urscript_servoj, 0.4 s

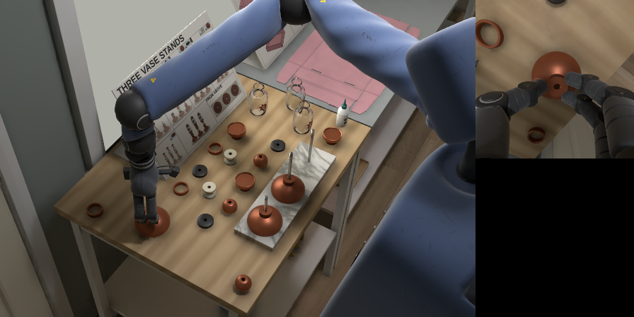R joints 95 4 -114 88 -67 5 37, 739 142 64, 0 -1 -100, -74 67 0, 22, tips 0 -22 176, 15 23 178, -15 21 178. Torso joints 771. Base. Camera -179 660 1399, 50 -45 -74, -66 -75 1
servoj([1.6543, 0.0667, -1.9830, 1.5366, -1.1736, 0.0929, 0.6375])
rq_move(218)
set_thumb([0.000, -0.022, 0.176])
set_index([0.015, 0.023, 0.178])
set_middle([-0.015, 0.021, 0.178])
set_torso([0.771])
set_base([0.000, 0.000, 0.0000])

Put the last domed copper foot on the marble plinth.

servoj([1.7108, 0.2015, -1.9690, 1.6960, -1.1942, 0.0871, 0.6500])
rq_move(243)
set_thumb([0.000, -0.011, 0.172])
set_index([0.015, 0.015, 0.176])
set_middle([-0.015, 0.013, 0.175])
set_torso([0.772])
set_base([0.000, 0.000, -0.0006])
